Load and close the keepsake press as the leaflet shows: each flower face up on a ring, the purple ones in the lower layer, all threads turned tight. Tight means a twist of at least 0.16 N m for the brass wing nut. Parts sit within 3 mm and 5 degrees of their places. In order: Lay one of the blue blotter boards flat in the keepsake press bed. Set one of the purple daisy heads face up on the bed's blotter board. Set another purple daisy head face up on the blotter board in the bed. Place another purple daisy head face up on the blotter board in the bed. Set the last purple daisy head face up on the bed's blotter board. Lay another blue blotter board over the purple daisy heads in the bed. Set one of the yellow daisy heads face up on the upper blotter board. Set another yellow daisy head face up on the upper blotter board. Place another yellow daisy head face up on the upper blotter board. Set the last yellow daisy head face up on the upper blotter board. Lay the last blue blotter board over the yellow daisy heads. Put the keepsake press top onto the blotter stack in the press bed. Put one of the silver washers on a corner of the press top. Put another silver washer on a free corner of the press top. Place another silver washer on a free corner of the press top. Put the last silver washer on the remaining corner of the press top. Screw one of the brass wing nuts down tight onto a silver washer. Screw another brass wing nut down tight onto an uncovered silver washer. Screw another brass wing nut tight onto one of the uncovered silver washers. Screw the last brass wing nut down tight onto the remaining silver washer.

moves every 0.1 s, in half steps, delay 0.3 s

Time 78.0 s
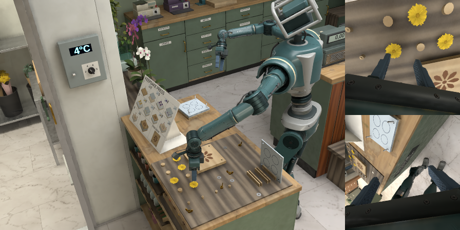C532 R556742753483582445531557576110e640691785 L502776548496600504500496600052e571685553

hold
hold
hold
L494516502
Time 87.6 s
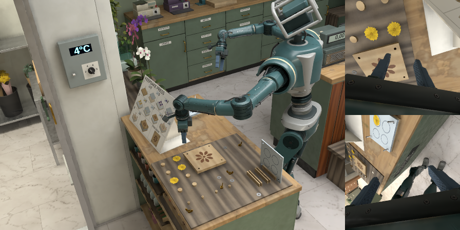C532 R556742753483582445531557576110e640691785 L492762599500600503505497600052e557697562

L491516498
hold
L501500502498500501500
hold
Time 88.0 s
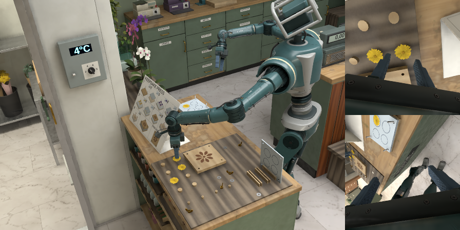C532 R555742753483582445531557576110e640691785 L483778593500600501502499600052e551704569

hold
L496516501
L492534500
L494536500
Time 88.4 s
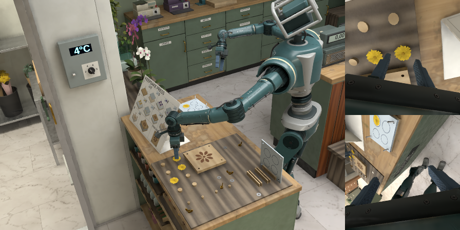C532 R556742753483582445531557576110e640691785 L483778593500600500502500600052e551704569

L496526501
L500514500
hold
L500500500
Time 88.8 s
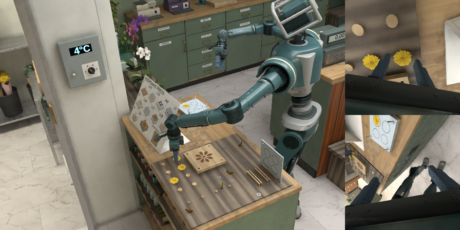C532 R555742753483582445531557576110e640691785 L481784593500600500502500600052e549707571

L500500500500500500497
hold
L500500500500500500497
L500500500500500500497
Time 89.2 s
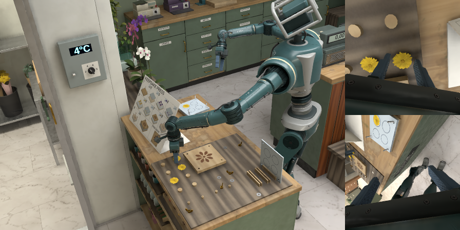C532 R556742753483582445531557576110e640691785 L481786593500600500502500600052e549708572

L500500500500500500497
L500500500500500500497
L500500500500500500497
L500500500500500500497
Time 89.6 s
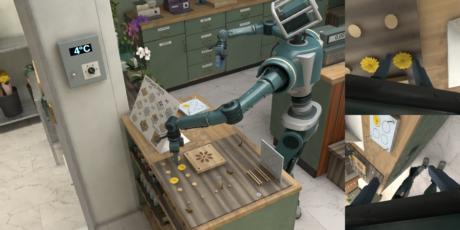C532 R556742753483582445531557576110e640691785 L481786593500600500502500600045e549708572

L500498500500500500497
L500498500500500500497
hold
L500500500500500500497
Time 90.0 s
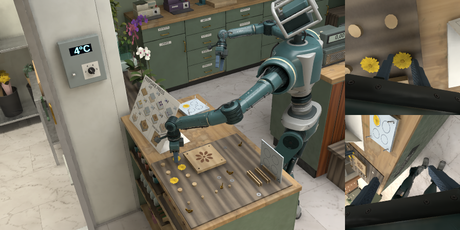C532 R556742753483582445531557576110e640691785 L481786593500600500502500600040e549708572

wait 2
L508466506
L519428513502500501500
L536408525504502501500
L551402537506502500500
L556402548506502500500
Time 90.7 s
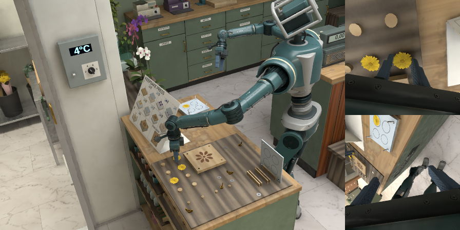C532 R555742753483582445531557576110e640691785 L482782594500600500502500600039e550706571

L557406558506502500500
L554416572506502498500
L550426585506502498500
L542442602
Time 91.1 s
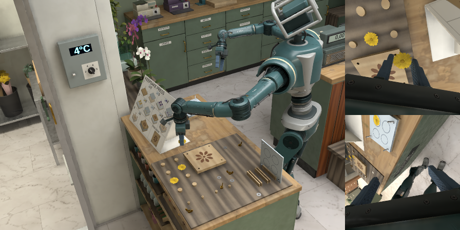C532 R556742753483582445531557576110e640691785 L492761601498600504504496600039e557697562

L535460613
L527480619502500499500e449524553
L519498622502498499500
L510514620500496500500
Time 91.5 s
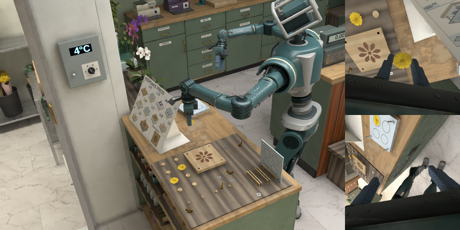C532 R556742753483582445531557576110e640691785 L503745620498600507505493600039e556696563

L504528620498496499500
L501538616496496499500
L498544615496496501500
L497550611498494501500
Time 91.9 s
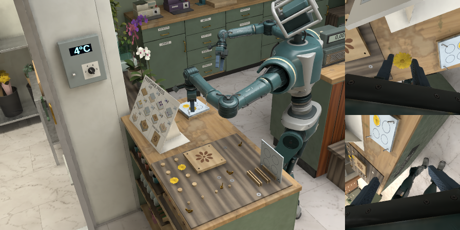C532 R556742753483582445531557576110e640691785 L507744647498600508503492600039e544702578

L495554610498494499500
L494558608496494499500
L494560606494492502500
L496562606496492501500
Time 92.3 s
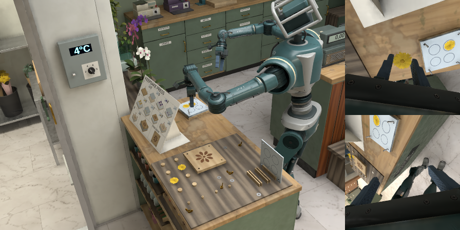C532 R556742753483582445531557576110e640691785 L507753672499600505499495600039e535710601

L497558597496494501500
L498536559498496501500
hold
hold
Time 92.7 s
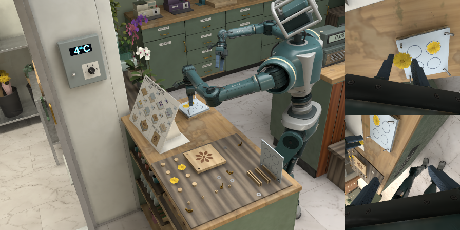C532 R556742753483582445531557576110e640691785 L506767697500600501494499600039e534716627

hold
hold
hold
L498532501
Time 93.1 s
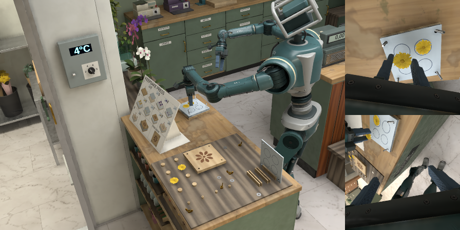C532 R556742753483582445531557576110e640691785 L506771704500600500492500600039e535717636

L498560499
L500556500
L498536501500500500508
L500516500
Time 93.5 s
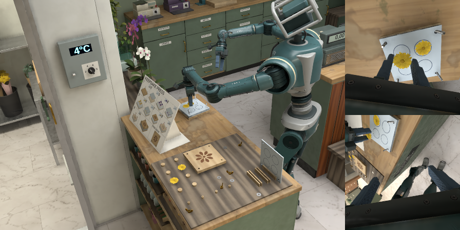C532 R556742753483582445531557576110e640691785 L505774704500600500492500600039e536718636

L500504500
L500500500
hold
hold
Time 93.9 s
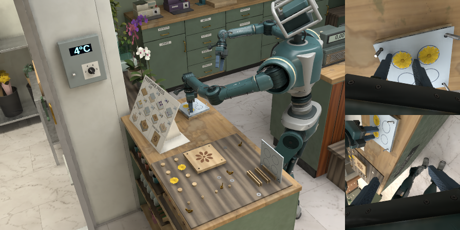C532 R556742753483582445531557576110e640691785 L505783704500600500492500600047e537721637

L500462500
L500426494500500500505
L498416463501502502500
L498426430499506502500
L497434405499510502500
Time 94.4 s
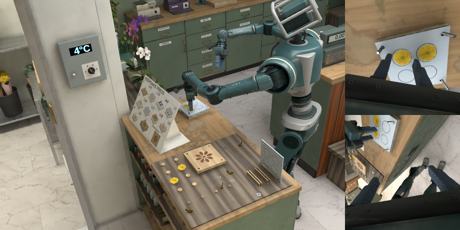C532 R555742753483582445531557576110e640691785 L505777704500600500492500600047e537720637

L498438392501510502500
L498442388501508502500
L500444385501508502500
L501450383502506499500
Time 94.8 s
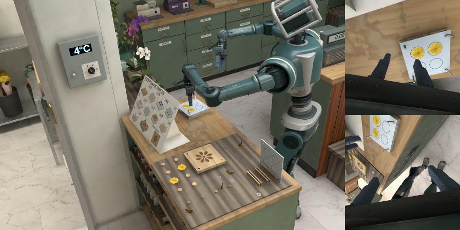C532 R555742753483582445531557576110e640691785 L505761688497600500497499600052e533714621

L500456379502506499500
L497464378
L496472374501504498500
L494484374
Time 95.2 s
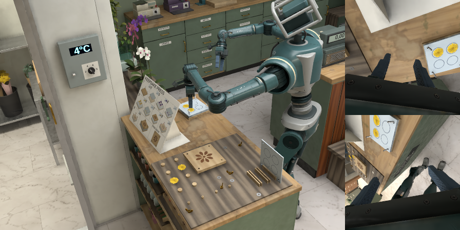C532 R556742753483582445531557576110e640691785 L505749662495600502502498600052e535708597

L490494374502500499500
L486508375501500498500
L483522378
L478538381499498498500
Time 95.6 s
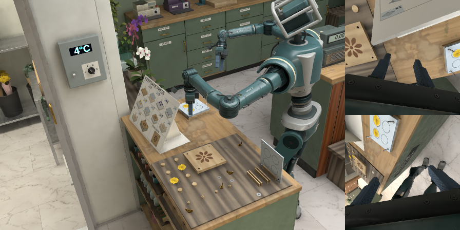C532 R556742753483582445531557576110e640691785 L504743635495600503505497600052e546701574

L473548387499498498500
L468560393499498498500
L466568397498498499500
L464576406497498497500
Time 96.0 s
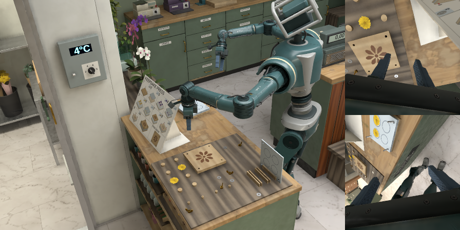C532 R556742753483582445531557576110e640691785 L500749608497600503504497600052e559694560

L463582415495496497500
L465586431
L472578448
L484548473498500501500
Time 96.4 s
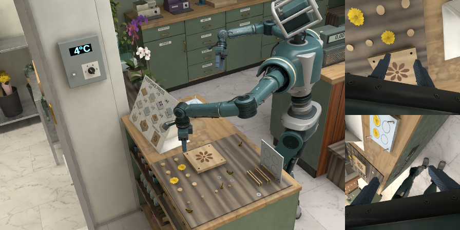C532 R556742753483582445531557576110e640691785 L492765585500600502503498600052e561693559

L496516493
hold
hold
hold
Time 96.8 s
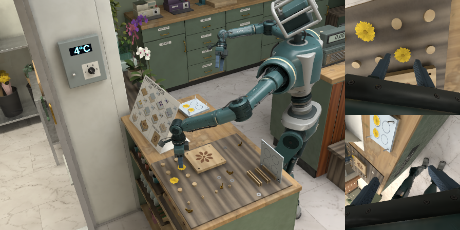C532 R555742753483582445531557576110e640691785 L488778576500600501502499600052e557699562

hold
L499518502
L501534502
L500534500
L500526500
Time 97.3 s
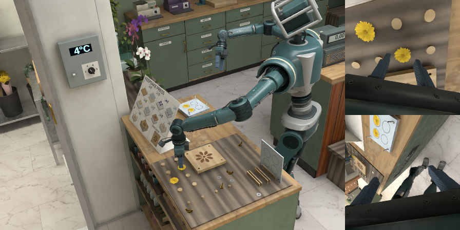C532 R556742753483582445531557576110e640691785 L488778576500600500502500600052e557699562

L501514502
hold
hold
L499500498500500500497
